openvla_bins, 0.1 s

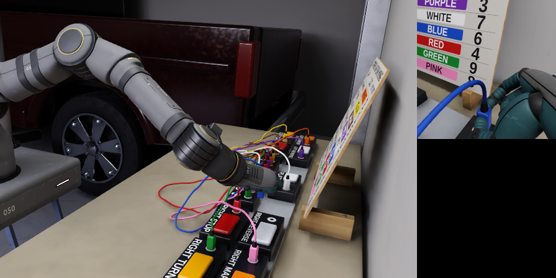R 111 108 774, 14 51 85, 97 8 -21, 4, tips 15 27 91, 15 49 92, 5 38 52. Base. Camera 432, 6 -95 -29

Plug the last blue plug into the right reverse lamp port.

130 134 129 130 130 130 1 128 128 128 128 128 128 128 128 128 128 128 128
